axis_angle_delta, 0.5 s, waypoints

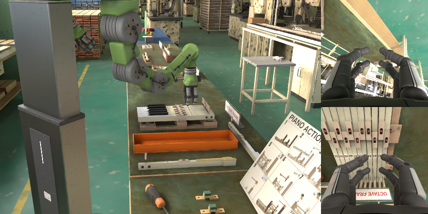R 574 -180 95, 3 -1 -100, 69 72 1, 28, tips 18 -21 147, 18 22 147, -18 19 147, -18 -19 147. L 468 463 310, 52 -24 -82, 4 96 -26, 21, tips 18 18 146, 18 -19 147, -18 -19 146, -18 19 146. Base. Camera -759 -1058 634, 73 59 -34, 63 -78 0

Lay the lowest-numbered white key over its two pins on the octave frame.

right position: -0.9 -8.8 3.9; rotation: -0.02 0.02 1.00 28.3; gripper: 2.3; thumb: 0.0 0.1 0.0; index: 0.0 -0.3 0.0; middle: 0.0 0.1 0.0; ring: 0.0 0.0 0.0
left position: 0.0 -0.1 0.1; rotation: 0.11 -0.63 -0.77 0.1; gripper: 2.1; thumb: 0.0 0.0 0.0; index: 0.0 -0.1 0.0; middle: 0.0 0.0 0.0; ring: 0.0 0.0 -0.1
base: 0.0 0.0 0.0
